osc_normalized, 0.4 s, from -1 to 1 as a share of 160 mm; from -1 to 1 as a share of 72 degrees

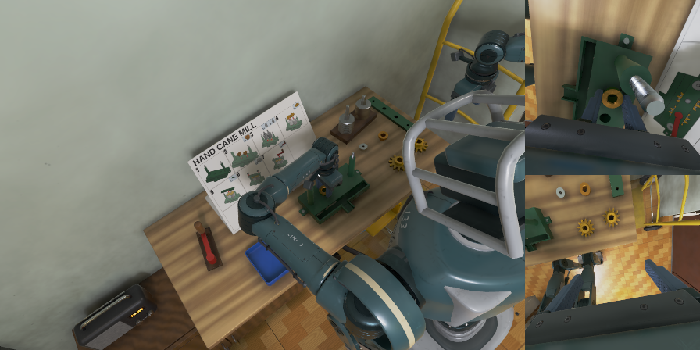R 287 -385 268, 0 0 -100, 0 -100 0, 110. L 437 -6 55, 0 0 -100, 100 3 0, 35. Base. Camera -23 404 1053, 53 -23 -82, -57 -81 -14

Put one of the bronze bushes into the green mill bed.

[0.000, 0.000, 0.000, 0.000, 0.000, 0.000, -1.00, 0.003, 0.000, -0.112, 0.000, 0.000, 0.000, 0.54, 0.000, 0.000, 0.000]
